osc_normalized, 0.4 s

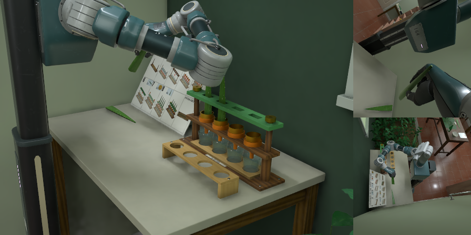R 309 61 298, -18 54 -82, -95 13 30, 9, tips 14 30 124, 15 65 125, 7 44 69, -10 41 62, -21 39 56. Base. Camera -253 -1254 595, 44 83 -35, 89 -46 1

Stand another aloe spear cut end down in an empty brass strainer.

[0.186, -0.438, 0.249, -0.253, 0.134, -0.347, 1.00, 0.000, 0.000, 0.000, 0.000, 0.000, 0.000, 0.000, 0.000, 0.000, 0.000, 0.000, 0.000, 0.000, 0.000, 0.000, 0.000, 0.000, 0.000]
